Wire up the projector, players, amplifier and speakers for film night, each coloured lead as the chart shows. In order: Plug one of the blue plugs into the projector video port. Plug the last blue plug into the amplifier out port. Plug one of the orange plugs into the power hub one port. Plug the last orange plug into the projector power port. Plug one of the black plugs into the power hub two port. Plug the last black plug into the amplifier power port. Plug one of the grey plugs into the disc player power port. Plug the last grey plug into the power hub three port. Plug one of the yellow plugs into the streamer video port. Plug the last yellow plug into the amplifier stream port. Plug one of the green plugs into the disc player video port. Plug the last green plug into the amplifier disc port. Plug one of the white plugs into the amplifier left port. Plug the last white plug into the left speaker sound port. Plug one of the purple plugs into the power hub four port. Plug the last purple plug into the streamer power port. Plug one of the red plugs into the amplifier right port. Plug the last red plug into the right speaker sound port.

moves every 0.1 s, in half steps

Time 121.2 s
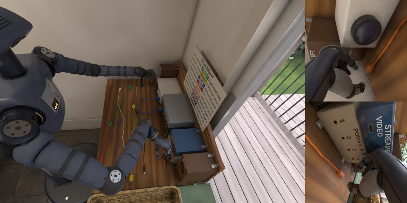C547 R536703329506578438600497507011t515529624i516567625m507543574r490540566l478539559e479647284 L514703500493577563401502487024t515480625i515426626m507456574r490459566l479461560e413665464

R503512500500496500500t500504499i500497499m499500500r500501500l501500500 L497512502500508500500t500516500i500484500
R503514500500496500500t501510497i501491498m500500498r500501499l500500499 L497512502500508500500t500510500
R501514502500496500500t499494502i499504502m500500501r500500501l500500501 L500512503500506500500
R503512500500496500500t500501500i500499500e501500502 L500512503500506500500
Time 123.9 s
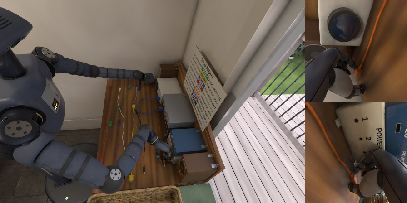C547 R538714329510578438599497512011t514528624i515565625m507543574r490540566l479539559e478650286 L513714502498578563400502494020t514478625i515431626m506456574r490459566l479461560e411668464

Rt504501500 Lt501490500i501508500
Ri500500501 L502500499500498500500t501498499i501505499
Rt505501500 L500502497500498500500t501489497i501513496m500500499r500500498l500500498
L500502497500496500500t502481494i503521492m500500497r500500497l501500497
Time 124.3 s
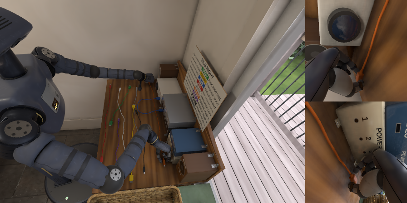C547 R538714329510578438599497512011t514528624i515566626m507543574r490540566l479539559e478650286 L513714501497578563400502492004t515469623i516443624m507456573r490459565l479461559e411668463

L502500499500496500500t502475491i504524489
L502500499500496500500i504520491m500500497r500500497l501499497
Rt505501500 L502500499500496500500t503479492m500500497r500500497
Lm500500497l500500498
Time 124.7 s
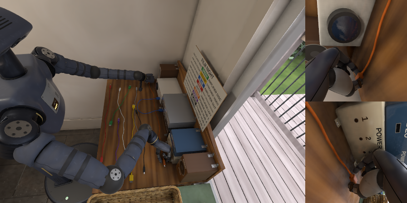C547 R538714329510578438599497512011t514528624i515566626m507543574r490540566l479539559e478650286 L513714501495578563401503489001t514467623i516445624m507456569r490459561l479460555e412668463

Rt506501500 L502500499500498500500t504482494i503518493m500500497r500500497l500500498
Lt504486496i503513495m500500497l500500498
Lt503491498i501509497m500500497r500499497l500499498
Rt506502500 L500502500t503495499i499506498m500500497r500499497l500499498
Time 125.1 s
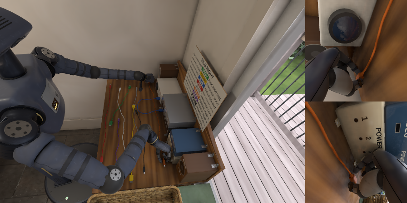C547 R538714329510578438599497512011t515528624i515566626m507543574r490540566l479539559e478650286 L513714501495578563401503489003t515468624i517445624m507456565r490459558l479460553e413668462

Lt503497499i499503499m500500497
Lt503498499i500500499m500499499r499499499l500499499
L501502502t502499500i500499500m500500501r499499501l500500501
Lt501500500i500499500m500500503r500500502l500500502
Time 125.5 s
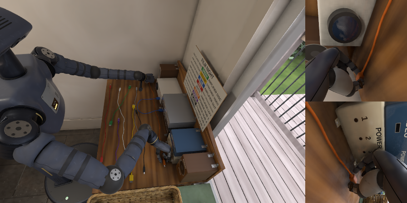C547 R538714329510578438599497512011t515528624i515566626m507543574r490540566l479539559e478650286 L513714501495578563401503489005t516469624i516443624m507456564r490458558l478459552e413668462

Lt501496499i500504499r500500502
Lm499500500r500499500
Li500504499m500500499r500499499l501500500
hold
Rt502506500i500494500 L502504499t501493498i501506498
Rt501505500 L500504497t501491497i501509497m500500499r500500499l500500499
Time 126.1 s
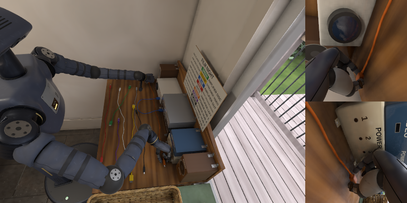C547 R538714329510578438599497512010t515528625i515565626m507543574r490540566l479539559e478650286 L513714501495578563401503489004t515469623i516444624m507456565r490458558l479459553e413668462

Rt500506500i500493500 L500504497t502490498r500500498l500499498
Rt501506500i501493500 L500504497t502488497i502512496m500499498
Rt501506500i501493500 Lt503486496i503514495
Rt501502499 Lt503483494i503517493
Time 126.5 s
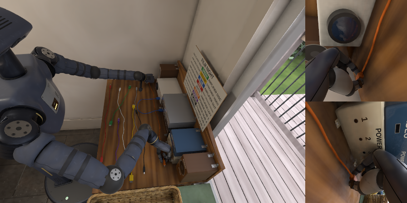C547 R538714329510578438599497512002t514533625i516559627m507543574r490540566l479539559e478650286 L513714501495578563401503489003t515467623i517444625m507455563r490458556l478458551e412668462

Rt502511496i502487495m500500499r500500499l500500499 Lt503481493i503519491r499499499
Rt503521492i504478490m500500497r500500497l500500497 Lt503478492i503521490
Rt504528488i506472485l501500497 Lt503478491i503522489
Ri505472486m500500497r500500497 Lt505476491i501524488
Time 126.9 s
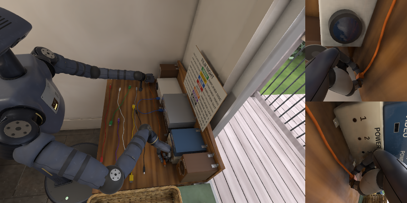C547 R539713329510578438599496512000t514535624i518557626m507544572r490540563l479539557e478650286 L513714500495578563401503489001t514467623i519445624m507455563r490457556l478458551e413668462

Rm500500497r500500497l501501498
Ri505473487m500500497l500500498 Lt507476491i504523490
R499500498t506527489m500500497r500500497l500500498 L500498503e499494506
R499486498m500500497l500500498 L498486501e499490511
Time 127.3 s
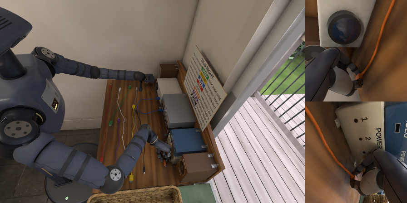C547 R538714329510578438599497512000t512535624i516557626m507544568r490540560l479540555e478650286 L513714500495578563401503489002t514468624i516446625m507455563r490457556l478458551e412668462

R498466501498494501500t506526489i505474487m500500497r500501497l500501498 L502468499500506500500
R494442505498480501500t506518494i504481493m500500497l500501498 L501446492500518500500
R489430506500470500500t505513496i502487495m500500497r500501498l500501498 L502434486500530500500
R487430510500464500500 L501436482500534500500
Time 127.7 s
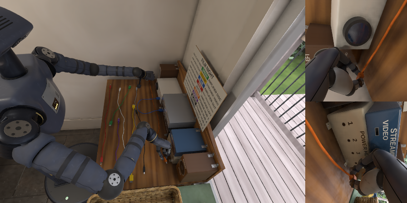C547 R538703330518577439597498525000t513535624i521556626m507544565r490541557l478541552e479645280 L514704499502578563400502501002t516467624i516446625m507455563r490457556l478458551e409665468

R486436514500462500500t505512496i497486494m500501498r499501499l500501499e499458457 L503444475500536500500
R484444518500462500500i501486495 L506454469500538500500
R483450521498464501500 L509462467500538500500
R482456522498464501500r500502499 L509468463500536500500
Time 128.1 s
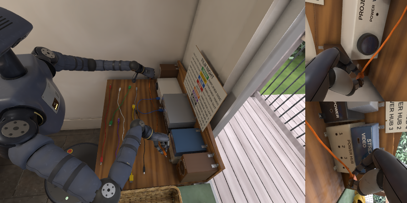C547 R535691334534577446586498551001t516534624i516557626m507545563r490542556l478542551e478637271 L516694492520577560404502528002t516467624i516446625m507455563r490457556l478458551e405661474

R481462525500462500500 L509474460500536500500
R480470526500462500500 L510480458500536500500
R481474525500462500500 L511488456500538500500
R483480526500462500500 L510494454500538500500
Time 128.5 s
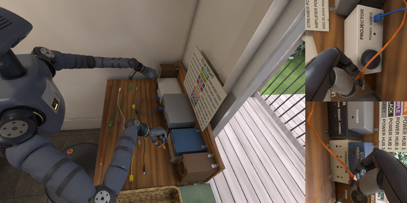C547 R531684340548577457568498573001t516534624i516557626m507545563r490543556l478542551e476633265 L518689483535577553415502553002t516467624i516446625m507455563r490457556l478458551e403657477

R484488528500462500500t501514496 L510498454500536500500
R484496528500462500500t501513496e493486485 L508504455501536502500
R487502528500462500500e494486487 L508512455501538502500
R490510526498462501500e494488487 L506514457500538500500
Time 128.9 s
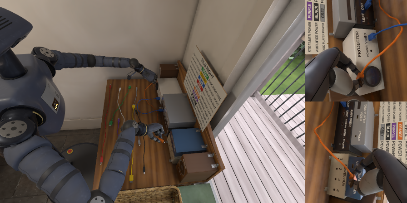C547 R528682347558576472545498589001t515534624i516557626m507545563r490543556l478542551e474630261 L521690473548577543433501574002t516467624i516446625m507455563r490457556l478458551e405655478

R491518525498462501500 L505518458500536500500
R493524523500462500500 L503522462500536500500
R496532521500462500500 L503528465500538500500
R502540519500462500500t502514496 L499532467501538502500
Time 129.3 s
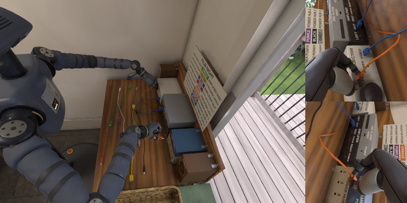C547 R527687353564576488518500598001t515534624i516557626m507545563r490543556l478542551e473630260 L522695464558577528455501589002t516467624i516446625m507455563r490457556l478458551e407656476

R507546518500462500500 L498534471501538502500
R510556515500462500500 L494536479500538500500
R514562512500466500500t502513496 L490540485500534500500
R520566509500478500500 L488542489500522500500
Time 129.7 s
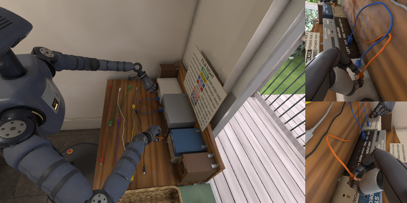C547 R529699357564576505491500600001t515535625i516557626m507545563r490543556l478542551e475629262 L521703458563577512481500598002t516467624i516446625m507455563r490457556l478458551e411659472

R526560507500490500500 L494536492500510500500
R525538506501496502500t501513496 L507520499
R522510503 L517504502i505523488
R514498502t501514496 L514498502
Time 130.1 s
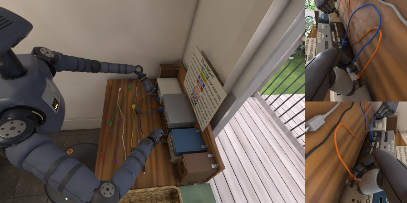C547 R535707358564576509486500599001t515535624i516557626m507545563r490543556l478542551e478630268 L522708457563577509485500599002t516467624i516446625m507455563r490457556l478458551e414660469

Rt502513496 L506498501502500499500
hold
hold
hold
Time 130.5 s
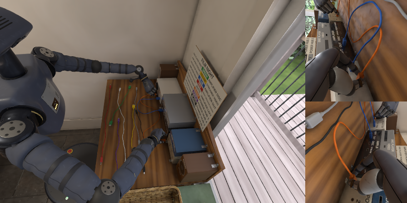C547 R535707358564576509486500599001t515535625i516557626m507545563r490543556l478542551e479630269 L523707458564576510485500599002t516468624i516446625m507455563r490457556l478458551e414660468

R502498499500500497500 L503498498500502500500
R503498500501500494500 L508496497500504500500
R504500499 L510494497
R504500499500500497500 L510496500500502500500
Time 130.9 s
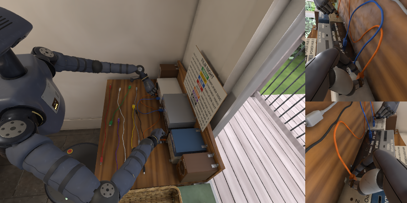C547 R536707358566575509486500599001t515535625i516557626m507545563r490543556l478542551e478631268 L524707457564576508487500599002t516468624i516446625m507455563r490457556l478458551e416659467

R503498500 L507498499
hold
hold
hold
hold
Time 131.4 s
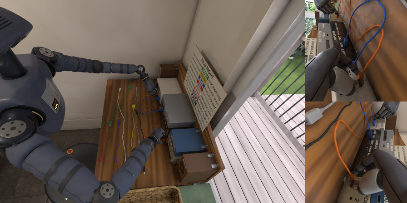C547 R536707358566574509486500599001t515535625i516557626m507545563r490543556l478542551e478632268 L525707457564576508488500599002t516468624i516446625m507455563r490457556l478458551e417659467

R502500503 L501500502
R505500503 L504500502
R507500502 L507500502
R507500499 L508500501
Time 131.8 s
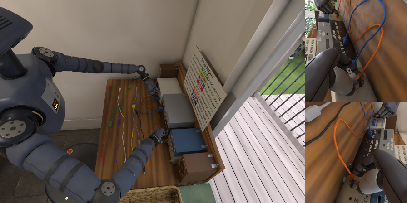C547 R538707359566574509486500599001t515535625i516557626m507545563r490543556l478542551e478631269 L526707457564576508488500599002t516468624i516446625m507455563r490457556l478458551e418659466

R510500500 L508498501
R512500498 L510500503
R510500500 L510500503
R507502499t501516495i502483494
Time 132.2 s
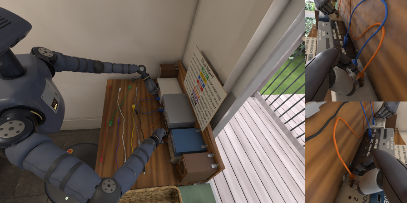C547 R539707359566574510486500599001t516535625i517557626m507545563r490543556l478542551e479630270 L527707457564576508488500599002t517468624i516446625m507455563r490457556l478458551e420658465

Rt501519493i503481492 Lt502475490
Rt501521492i503478491
Rt502527489i504473487 Lt502471488i505527486
R507502502t504536482i504464479 L508502504t503467485i507531482
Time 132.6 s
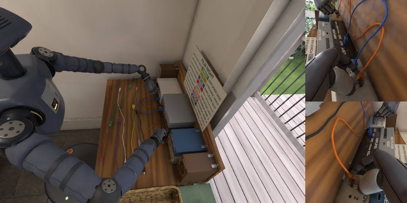C547 R539707358566574509486500599000t515535624i519556626m507545563r490543556l478542551e479630270 L527707457564576508488500599002t517468624i517446625m507455563r490457556l478458551e420658465

R510502503t505536481i503464478 L511502504t503466484i507531481
R517502502t506537481i506463478 L514502504
R521502501 L518502506i507532481
R523504500 L521502507
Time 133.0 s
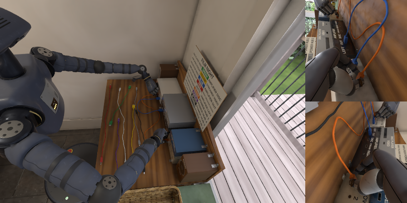C547 R540707359566574510486500599000t515536624i516557626m507545563r490543556l478542551e480629272 L528707458564577508488500599002t517467624i517446624m507455563r490457556l478458551e422658464

R523504500 L521502507
R522504498
hold
hold
R523504497 L517504505
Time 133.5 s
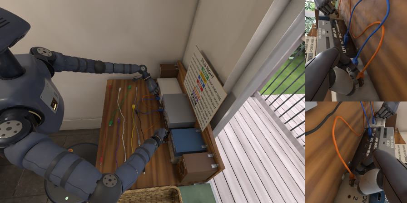C547 R540707359566575510486499599000t515536624i516557626m507545563r490543556l478542551e481628273 L529707458564577508488500599002t516467624i517446625m507455563r490457556l478458551e423657463

R526506497 L518504506
L518504506
hold
hold
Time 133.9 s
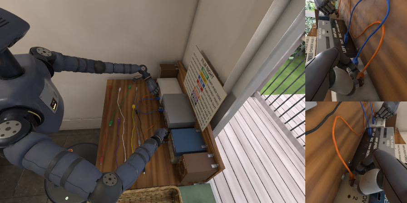C547 R540707359566575510486499599000t516536624i517557626m507545563r490543556l478542551e481627273 L529707458564577508488500599002t517467624i517446625m507455563r490457556l478458551e424657463

R516508500t502519493i503480492 L512506506t501482494i503518492
R508510501t500501500i500499500 L508508504t499500500i500501500
R508510501t500499500i500501500 Lt500501500i499499500
R508506501t500498500i499503500 L505506503t499502500i498498500
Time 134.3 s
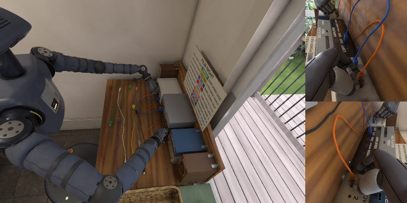C547 R541708359566574509486500599003t516534625i517559627m507545563r490543556l478542551e480629272 L530707458564576508488500599005t517469624i517444625m507455563r490457556l478458551e423657463

R501492502t500497499i499503499 L501492502t500503499i499497499
R492470499500502500500t500493500i499507499m500500502r500499502l500499501 L490470500500498500500t499507500i499491500m500500502r500501502l500501501e483492524
R482444499500512500500t500491500i499508499m500497504r500496504l500500503 L479442496500486500500t499505501i499489500m500502506r501503503l500500503e458490544
R477426503500524500500t499495500m500499507r500499505l500499504 L469426494500474500500t499502501i499492501m500501504r500501505l500501503e440490556
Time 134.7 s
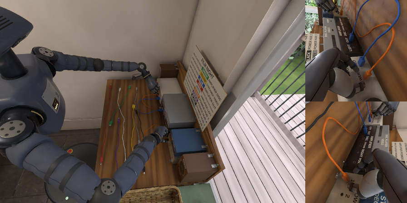C547 R539700359566575505492500600013t515526624i515566625m507543566r490541559l478541553e479628269 L527699458563577513481500598015t516475624i515434625m507456567r490459558l478459553e419656468

R477426503501532502500m500500504r500499503l501497504 L464430490500468500500m500502505r500501503l501502506e437486555
R481436502501536502500t500501500m500500503r500501504l501498505e494510492 L463440489499464498500t499499500m500502504r500499505
R482450504500538500500i500499500m500500502e501506504 L462452487497462500500r500501505l500500503
R484460505502538499500r500501503 L459460487497462500500m499500502r500501504l500500502
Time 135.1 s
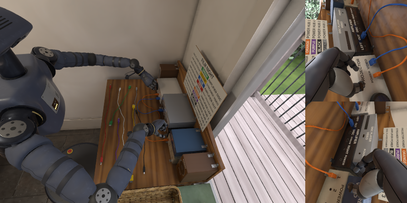C547 R535687359565575488519499598014t515526624i515568625m507543570r490541563l478539558e477631266 L519687457558576529455500590014t515474624i515432626m507458571r490459564l478460558e406652479

R484472505503536500500m500500502r500500502l500500502 L457470488497462500500m499499502r500500502
R487480506501536502500m500500502 L454480488497462500500r500500501
R488490507500538500500m499500502r500499501 L457490488497462500500m500499502
R489498506500538500500m499500502r500499501 L458496490498460501500
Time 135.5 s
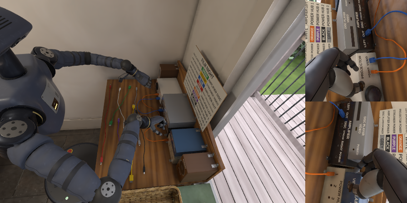C547 R532683360559576472545498589014t515526624i515567625m506543572r490541565l478539560e479634272 L509683454548577542433501574014t515474624i515432626m506457573r490460566l478461559e398653482

R491504505500536500500m500500502 L458502492500460500500
R492510506500536500500m500501502 L457506491500460500500m500499501
R493518508501538502500e513518551 L458510490499462498500
R495522507501538502500e511518553 L461514490499462498500
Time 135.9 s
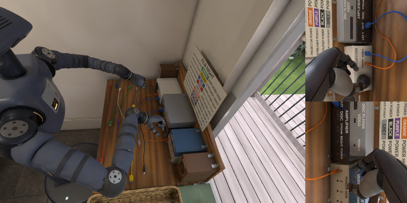C547 R530686360549577458568497573014t515526624i515567625m506543574r490540566l478539560e482638282 L499685453535577554414502552015t515474624i515432626m506457574r490460566l478461559e394659480

R498524507500536500500e508520552 L463518491500462500500
R498530507500536500500 L465520492500460500500
R498532504500536500500 L468522492498462501500
R498532504501536502500 L471522492498462501500
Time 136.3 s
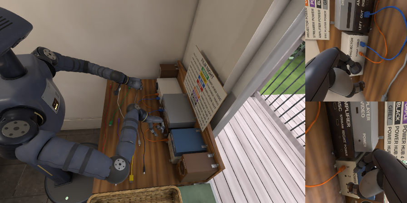C547 R529692361536577447585497553014t515526624i515567625m506544574r490540566l478539560e483643293 L491689452518577561403503525015t515474624i515432626m506456574r490460566l478461559e395666474

R499534506501536502500 L477520493500462500500
R501534504500536500500 L481518495500462500500
R501530504500532500500 L486514496500466500500
R500524503502528499500 L490510497500472500500
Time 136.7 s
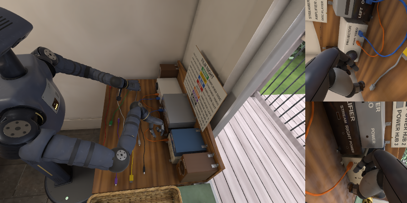C547 R528699362521577440596497530014t515526624i515567625m506544574r490540566l478539560e482649303 L487693451502578563400503499015t515474624i515432626m506456574r490460566l478461559e398672467

R500522500502518499500 L493508498501482502500
R500522500 L496504498501492502500
R500512500500502500500
R500504500 L500500500
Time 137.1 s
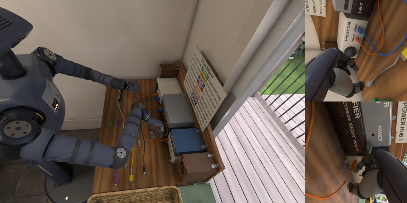C547 R528702362517578439597497523014t515526624i515567625m506544574r490540566l478539560e480651307 L486693451497577563400502493015t515474624i515432626m506456574r490460566l478461559e400674465

L500500500500500500500
R500500500
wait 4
L499498498
hold
hold
L500500500
B498500496
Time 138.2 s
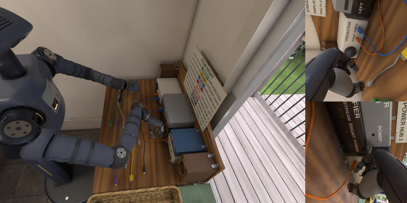C547 R528703362517578439597497524014t515526624i515567625m506544574r490540566l478539560e480651307 L486693450497578563400502493015t515474624i515432626m506456574r490460566l478461559e400674465

B493500482
B485500463
R498498494 L499498496 B479501447
L497496492 B475501438
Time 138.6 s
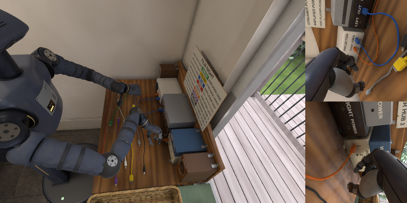C547 R523703346511578438599497514014t515526624i515567625m506544574r490540566l478539560e470651296 L489694438503578563400502502015t515474624i515432626m506456574r490460566l478461559e405674460

R498498494 L498496494 B475501438
B478501446
B484501460
B491500479
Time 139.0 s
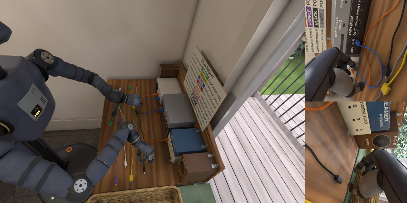C547 R510702319501578437600497498014t515526624i515567625m506544574r490540566l478539560e450651278 L492693415514577562402503518015t515474624i515432626m506456574r490460566l478461559e413674451

R504502505 L502502503
R503502508 L502502506
hold
hold
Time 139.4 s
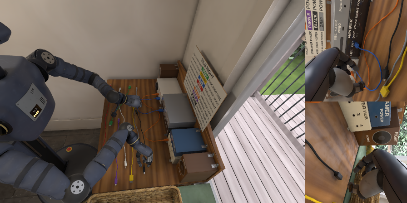C547 R510703318501578437600497497014t515526624i515567625m506544574r490540566l478539560e449651278 L492693415514578562402502519015t515474624i515432626m506456574r490460566l478461559e413674451

R498498497
hold
hold
hold
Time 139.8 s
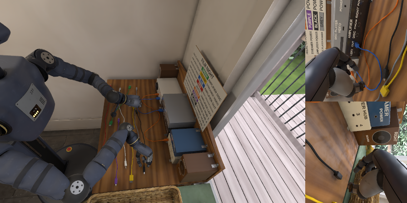C547 R510703318501578437600497497014t515526624i515567625m506544574r490540566l478539560e449651278 L492693415514578562402502519015t515474624i515432626m506456574r490460566l478461559e413674451

hold
hold
R500510500500494500500t500503500i500498500
R500522500500490500500t501511497i501490497m500500498r500500498l501500498
